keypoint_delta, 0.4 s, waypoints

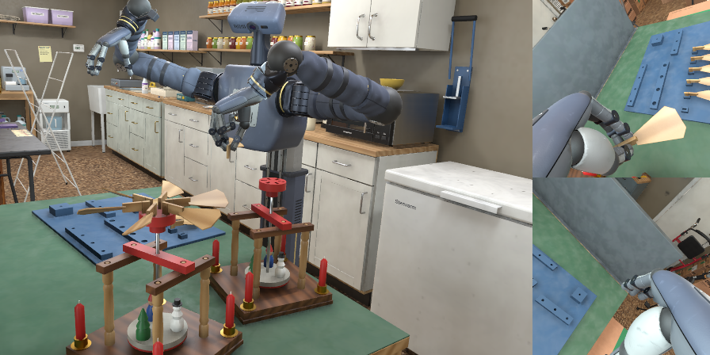R -460 54 1428, 0 100 0, -66 0 -75, 96, tips 15 -12 123, 21 106 124, 4 106 125, -13 107 122, -28 104 102. L -72 181 1007, -3 100 5, 100 4 -7, 0, tips 15 -38 124, 24 -53 126, 7 -55 125, -10 -43 56, -22 -42 51. Base. Camera 466, 1 24 97, 100 -5 0

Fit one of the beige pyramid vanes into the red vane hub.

R500501500 L569466422486499507497499493t502486495i499508497m499506497r500499500l501501500 B500500500
